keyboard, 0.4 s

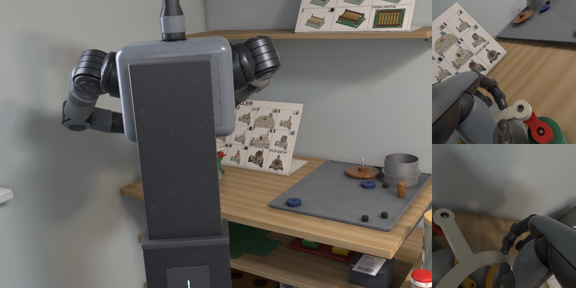R -157 627 1972, -9 100 -1, -31 -1 95, 3, tips 17 34 108, 25 61 110, 6 45 64, -14 43 56. L -82 628 1804, 5 100 -5, -83 2 -56, 4, tips 17 -32 107, 25 -61 109, 6 -45 64, -14 -43 57. Base. Camera 1530, -2 29 96, 100 7 0

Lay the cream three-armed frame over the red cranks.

R> f9 x3 L> f9 x4
